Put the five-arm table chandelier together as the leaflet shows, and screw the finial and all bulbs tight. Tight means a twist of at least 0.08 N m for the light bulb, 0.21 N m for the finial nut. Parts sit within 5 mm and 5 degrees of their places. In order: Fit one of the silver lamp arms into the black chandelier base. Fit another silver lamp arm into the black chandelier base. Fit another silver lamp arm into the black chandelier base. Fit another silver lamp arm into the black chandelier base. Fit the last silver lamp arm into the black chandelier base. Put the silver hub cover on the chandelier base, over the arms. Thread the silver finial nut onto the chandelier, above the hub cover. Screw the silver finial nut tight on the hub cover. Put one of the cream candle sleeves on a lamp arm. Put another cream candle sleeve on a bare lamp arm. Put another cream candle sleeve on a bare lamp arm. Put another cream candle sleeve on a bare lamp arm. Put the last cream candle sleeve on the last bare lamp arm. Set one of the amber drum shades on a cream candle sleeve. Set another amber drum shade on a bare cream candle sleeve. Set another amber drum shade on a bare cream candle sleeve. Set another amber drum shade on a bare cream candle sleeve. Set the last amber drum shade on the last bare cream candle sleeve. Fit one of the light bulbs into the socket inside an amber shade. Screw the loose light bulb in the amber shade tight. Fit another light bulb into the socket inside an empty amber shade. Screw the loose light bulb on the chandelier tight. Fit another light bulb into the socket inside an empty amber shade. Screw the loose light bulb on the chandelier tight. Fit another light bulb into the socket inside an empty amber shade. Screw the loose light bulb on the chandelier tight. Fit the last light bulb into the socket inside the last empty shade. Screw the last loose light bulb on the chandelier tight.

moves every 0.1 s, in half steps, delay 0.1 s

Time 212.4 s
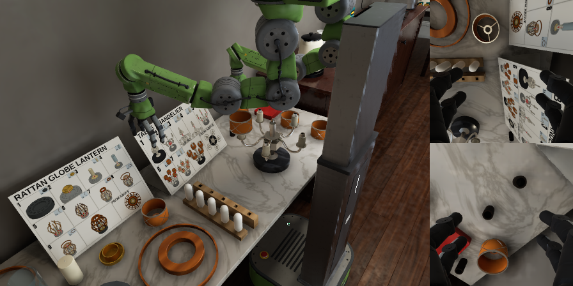C537 R512692600501600498400501493101t519441647i518558647m482558647r482442647e573633554 L423653472500600500428499569100t518558647i518442647m482442647r482558647e496614464

R505540594
R504530571
R504520550
R503508524
hold
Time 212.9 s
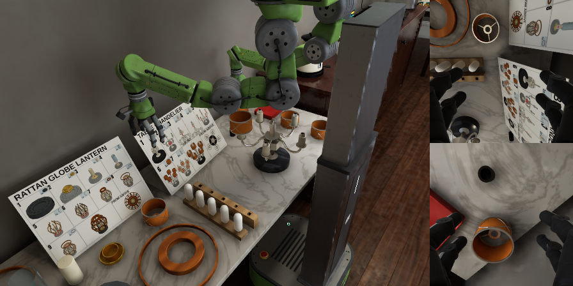C537 R513702623501600499400501493101t519441647i518558647m482558647r482442647e566630568 L423653472500600500428500569100t518558647i518442647m482442647r482558647e496614464

R502500499
hold
B500499500
B499491500
B498479500
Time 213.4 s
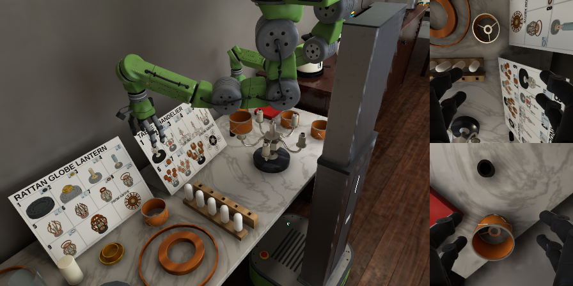C537 R513703624501600499400500493101t519441647i518558647m482558647r482442647e566631569 L423653472500600500428500569100t518558647i518442647m482442647r482558647e496614464

B497471499
B497473499
B498484499
hold
hold
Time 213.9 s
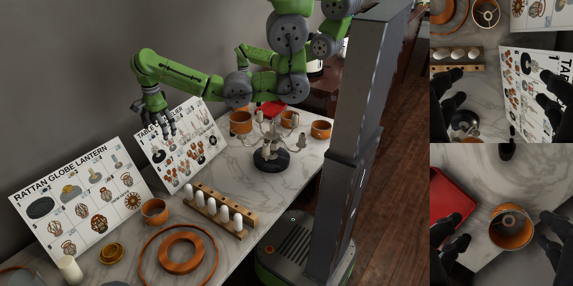C537 R523703633500600499400500493101t519441647i518558647m482558647r482442647e574631576 L433651482499600500428499570100t518558647i518442647m482442647r482558647e505614472

hold
hold
hold
hold
R511500506
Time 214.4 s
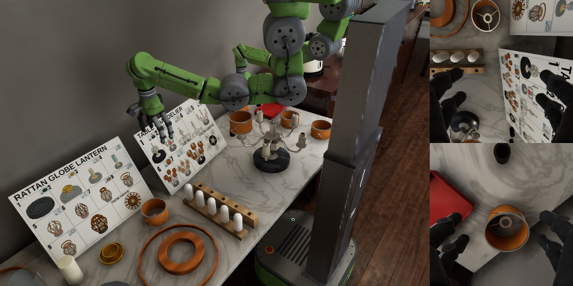C537 R520703631501600500400501493101t519441647i518558647m482558647r482442647e574631576 L430653479500600501428500570100t518558647i518442647m482442647r482558647e504614472

hold
hold
R492506507 L498502494
R489518518
R485528532
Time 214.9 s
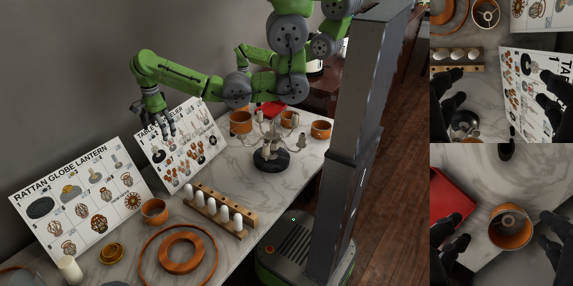C537 R521704633501600499400500493101t519441647i518558647m482558647r482442647e574630577 L432652480500600500428500570100t518558647i518442647m482442647r482558647e505614472

R483534539501500502500
R485530537
R491522529
R495510515
hold
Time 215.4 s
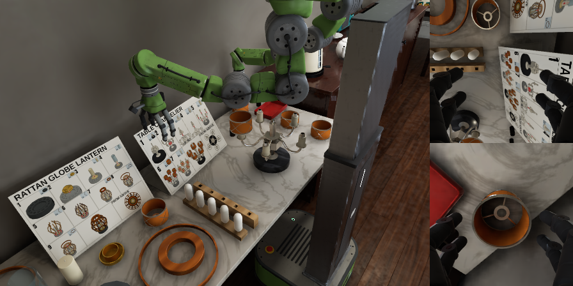C537 R517712641501600499400501493101t519441647i518558647m482558647r482442647e566624587 L432652481500600500428500570100t518558647i518442647m482442647r482558647e505614472

hold
hold
R506516500501500502500
R507536502
R506542500
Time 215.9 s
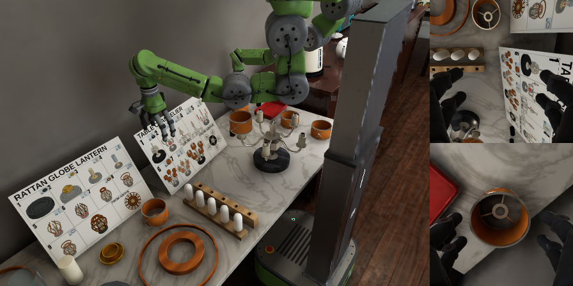C537 R517713642500600500400500493101t519441647i518558647m482558647r482442647e565624588 L432652480500600500428499570100t518558647i518442647m482442647r482558647e505614472

R503534500
R503520497
hold
hold
Rt500504500i500498500m500498500r500502500
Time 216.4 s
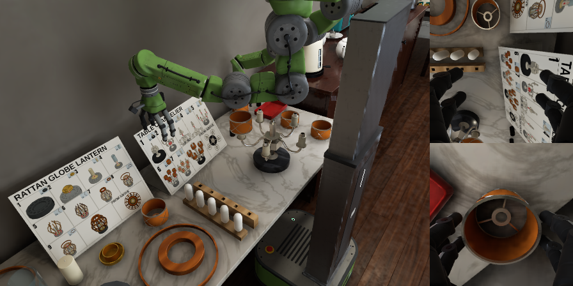C537 R517721642500600500400500493101t519441647i518558647m482558647r482442647e563622591 L431653480500600500428500570100t518558647i518442647m482442647r482558647e505614472

Rt500506500i500495500m500495500r500505500 L503498500
hold
Ri500495500m500495500r500505500
Ri500495500m500495500r500505500
Rt500501500i500495500m500495500r500505500
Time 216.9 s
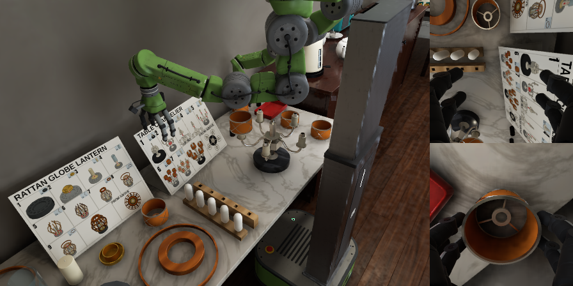C537 R517721642500600500400500493090t519447647i518553647m482553647r482447647e563622591 L432652480500600500428500570100t518558647i518442647m482442647r482558647e505614472

Rt500502500i500495500m500495500r500505500
Rt500504500i500501500m500501500r500499500
Rt500501500i500497500m500497500r500503500
Rt500504500i500491500m500491500r500509500
Rt500508500i500484500m500484500r500515500
Rt500510500i500484500m500484500r500516500
hold
Ri500486500m500486500
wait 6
R505478496
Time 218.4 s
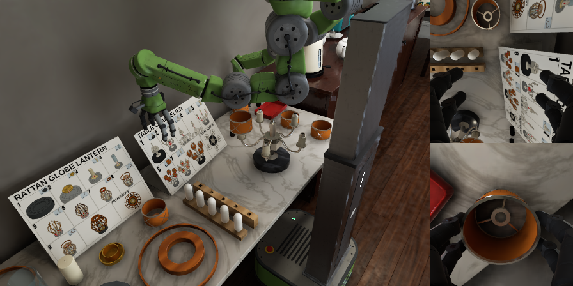C537 R517721642500600500400500493084t519449647i518549647m482549647r482449647e563622591 L432652480500600500428500570100t518558647i518442647m482442647r482558647e505614472

R505458496
R505436488
R507418478
R513408457m500491499r500511499
R515404439
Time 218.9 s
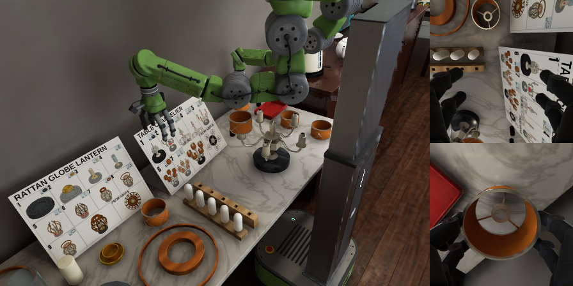C537 R518709640499600501400499493087t519448647i518551647m482545647r482454647e569627583 L432652481500600500428500570100t518558647i518442647m482442647r482558647e505614472

R518412420r500507500
R519422409
R522434401
R523442395
R524448391
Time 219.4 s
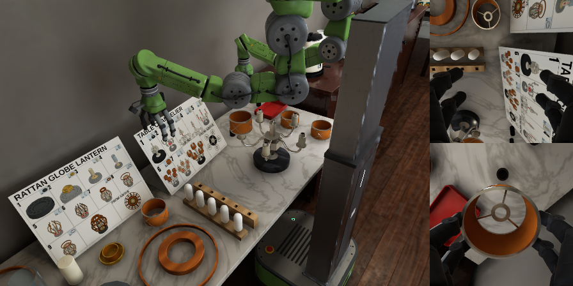C537 R522686619499600501400499493087t519447647i518551647m482544647r482454647e580631566 L432652480500600500428500570100t518558647i518442647m482442647r482558647e505614472

R524452391
R523454390495500497500
R524454388
R526454390
R524456391
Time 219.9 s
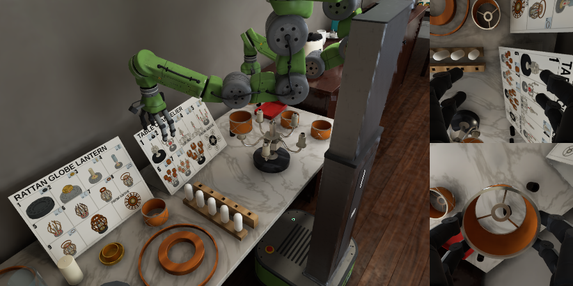C537 R528673589499600500400499493087t519447647i518551647m482544647r482454647e592630550 L432652480500600500428500570100t518558647i518442647m482442647r482558647e505614472

R523456392
R522460398
R521476412e537474484 Le500502500
R516494430
R511514455
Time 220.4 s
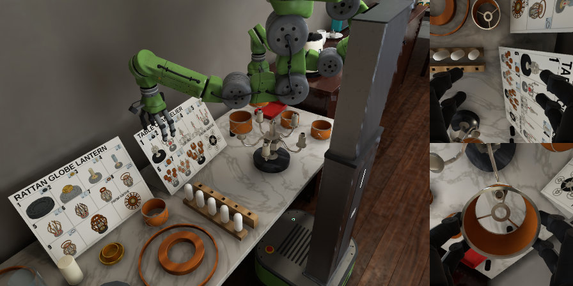C537 R534662562500600500400500493087t519447647i518551647m482544647r482454647e604625543 L432652480500600500428500570100t518558647i518442647m482442647r482558647e504614472

R509528476
R505520490
R503506497497500500500
hold
hold
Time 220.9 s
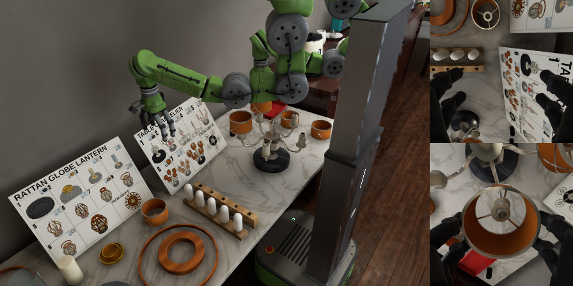C537 R535666556500600499400500493087t519447647i518551647m482544647r482454647e607627542 L431653480500600500428500570100t518558647i518442647m482442647r482558647e504614472

hold
R503500500t499510500m501494500
R501502502
hold
hold
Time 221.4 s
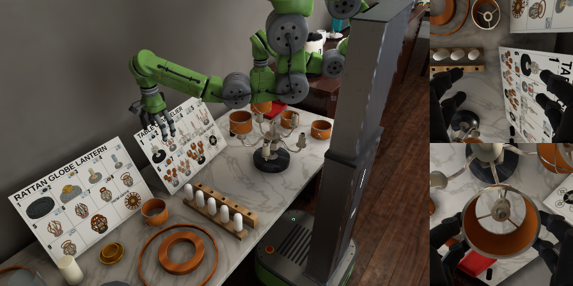C537 R535667556500600498400500493087t519447647i518551647m482544647r482454647e607627542 L432652480500600500428500570100t518558647i518442647m482442647r482558647e504614472

hold
R501494510497500500500
R497490518493500501500
R498492515
hold
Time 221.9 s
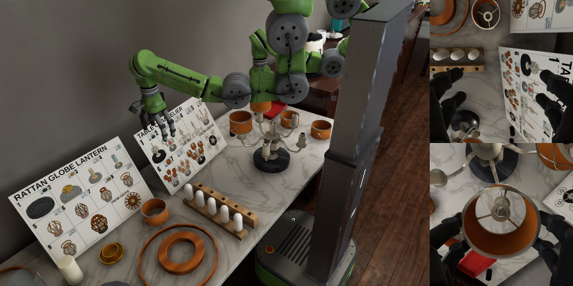C537 R534666558500600496400500493087t519447647i518551647m482544647r482454647e605627542 L432652480500600500428500570100t518558647i518442647m482442647r482558647e504614472

hold
hold
R503502497
R505508496
R503514497
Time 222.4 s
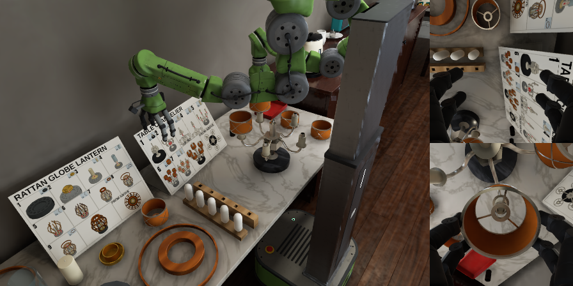C537 R534666558500600495400500493087t519447647i518551647m482544647r482454647e605627542 L432652480500600500428500570100t518558647i518442647m482442647r482558647e505614472

R502520499
R503524500
R503524500
R504514499
R503504497
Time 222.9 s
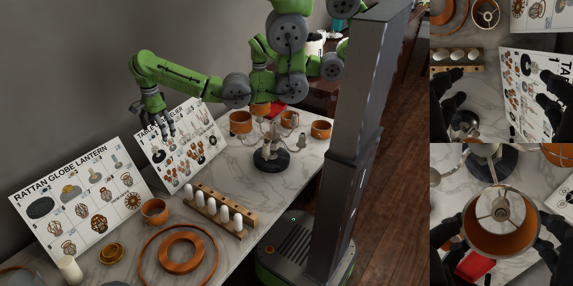C537 R534672558500600495400500493087t519447647i518551647m482544647r482454647e606630542 L431652480500600500428500570100t518558647i518442647m482442647r482558647e504614472

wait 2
Rt500508501i500488500m500495500r500506500
R503500500t500503500i500496500m500498500r500502500
Rt500499500i500501500m500501500r500499500
Rt500499500i500501500m500501500
Rt500498500i500501500m500502500r500498500
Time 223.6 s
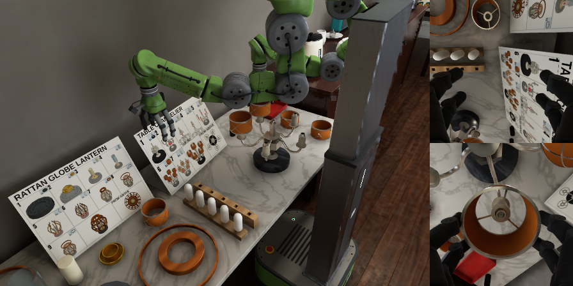C537 R534672558500600495400500493091t519446647i518553647m482546647r482453647e606631542 L431652480500600500428500570100t518558647i518442647m482442647r482558647e505614472

Rt500498500i500502500m500503500r500497500
Rt500495500i500506500m500507500r500492500
Rt500497500i500506500m500510500r500492500
Rt500499500i500503500
Rt500501500i500499500m500504500
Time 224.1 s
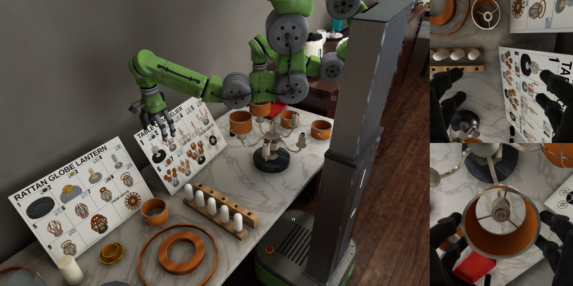C537 R534672558500600495400500493101t519442647i518558647m482554647r482445647e606631542 L431652480500600500428500570100t518558647i518442647m482442647r482558647e504614472

Rt500501500
hold
Rt500501500
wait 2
R503482500t500498500i500501500m500502500r500497500
R503464500
R504456505r500498500
R502460511
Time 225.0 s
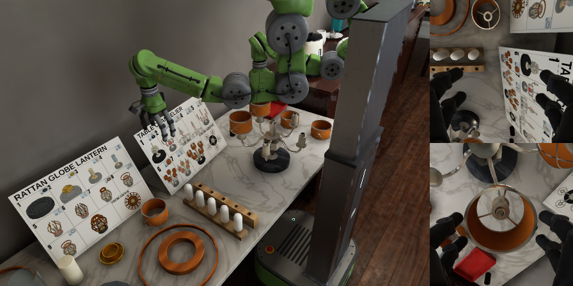C537 R534668558500600495400500493100t519442647i518558647m482557647r482442647e605629542 L431652480500600500428500570100t518558647i518442647m482442647r482558647e504614472

R499478533
R499502557
R498522579502500499500
R495536595e469506519 Le500502500
R494542606503500500500
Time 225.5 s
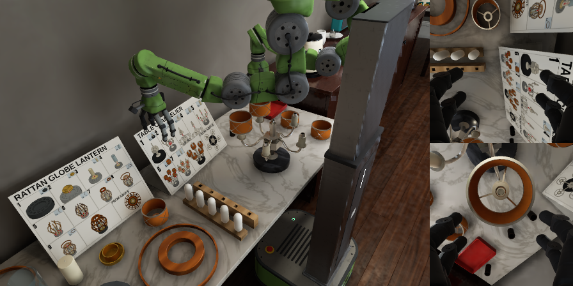C537 R533665569501600495400500493100t519441647i518558647m482558647r482442647e601625544 L432652480500600500428500570100t518558647i518442647m482442647r482558647e504614472

R497542609504500502500
R500544609
R506544604504500502500
R525544587
R549546568506500500500
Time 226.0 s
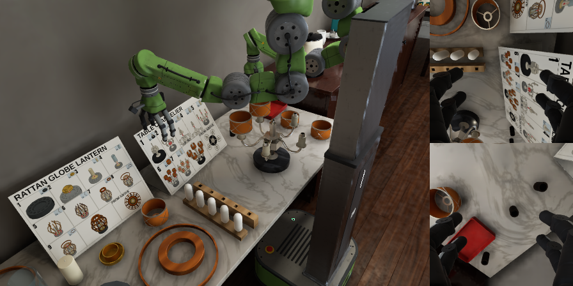C537 R532677598501600496400501493100t519441647i518558647m482558647r482442647e592629553 L431652480500600500428499570100t518558647i518442647m482442647r482558647e505614472

R577546542
R598544521504500502500
R612546506504500502500
R611548499
R594550498
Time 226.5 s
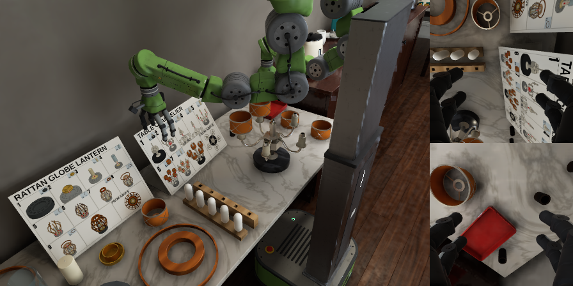C537 R553690609500600498400500493100t519441647i518558647m482558647r482442647e600634549 L432652480500600500428500570100t518558647i518442647m482442647r482558647e505614472

R571554499503500497500
R544550502
R521540500
R510522499
R504508499
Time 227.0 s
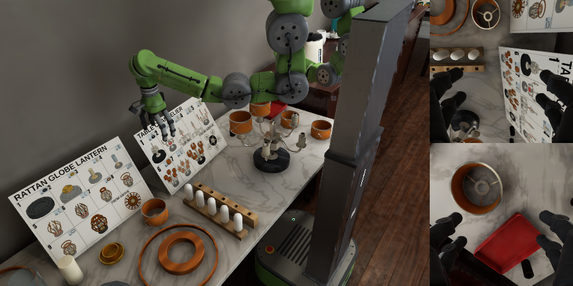C537 R569702609500600499400500493100t519441647i518558647m482558647r482442647e606638542 L431652480500600500428500570100t518558647i518442647m482442647r482558647e504614472

hold
hold
R502498499
hold
hold
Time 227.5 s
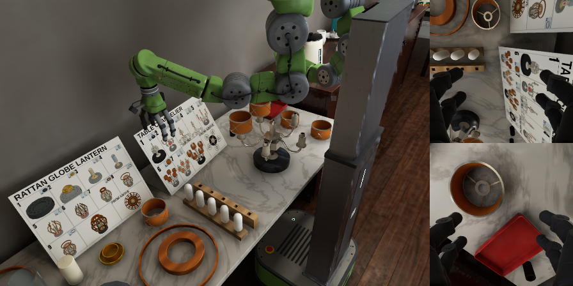C537 R569703609501600500400501493100t519441647i518558647m482558647r482442647e606638541 L432652480500600500428500570100t518558647i518442647m482442647r482558647e504614472

R500498500
hold
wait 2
B497500500
R502500499 B488500500
B475500500
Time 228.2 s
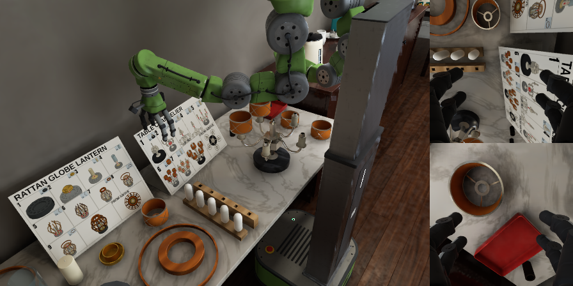C537 R569703608501600500400501493100t519441647i518558647m482558647r482442647e607638541 L432653480500600500428500570100t518558647i518442647m482442647r482558647e505614472

B461500500
B451500500
B443500500
B439500500
B437500500
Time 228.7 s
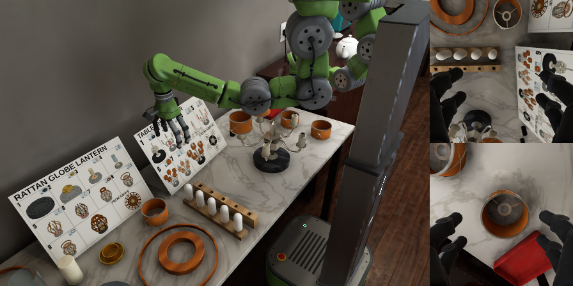C537 R585703594501600500400501493100t519441647i518558647m482558647r482442647e623638526 L448652466500600500428499570100t518558647i518442647m482442647r482558647e521614457

B440500500
B445500500
B452500500
B462500500
B475500500
